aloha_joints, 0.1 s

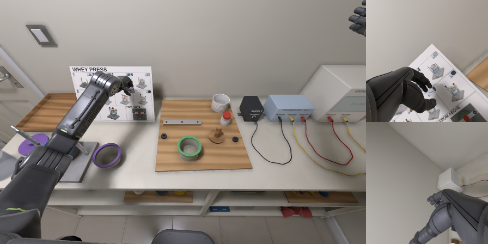R joints 0 123 25 129 -129 63 14, 520 -309 1444, 96 29 0, 28 -90 -33, 81, tips 13 -10 103, 18 89 104, 3 90 105, -11 90 102, -24 88 86. L joints 46 37 -32 84 26 -60 28, 690 294 1066, 30 2 -95, -95 -6 -30, 22, tips 13 -22 104, 20 -57 105, 5 -57 105, -8 -33 55, -18 -33 50. Torso joints 826. Base. Camera 134 7 1493, 66 3 -75, 5 -100 0
[0.805, 0.638, -0.553, 1.467, 0.459, -1.047, 0.494, 0.27, 0.013, -0.022, 0.104, 0.020, -0.057, 0.105, 0.005, -0.057, 0.105, -0.008, -0.033, 0.055, -0.018, -0.033, 0.050, 0.007, 2.149, 0.432, 2.247, -2.249, 1.099, 0.247, 1.00, 0.013, -0.010, 0.103, 0.018, 0.089, 0.104, 0.003, 0.090, 0.105, -0.011, 0.090, 0.102, -0.024, 0.088, 0.086, 0.826, 0.000, 0.000, 0.000]

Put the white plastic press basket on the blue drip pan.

[0.803, 0.640, -0.552, 1.470, 0.459, -1.048, 0.495, 0.28, 0.013, -0.022, 0.104, 0.020, -0.056, 0.105, 0.005, -0.057, 0.105, -0.009, -0.033, 0.055, -0.018, -0.033, 0.050, 0.009, 2.149, 0.432, 2.248, -2.248, 1.100, 0.246, 1.00, 0.013, -0.010, 0.103, 0.018, 0.089, 0.104, 0.003, 0.090, 0.105, -0.011, 0.090, 0.102, -0.024, 0.088, 0.086, 0.826, 0.012, -0.055, -0.101]
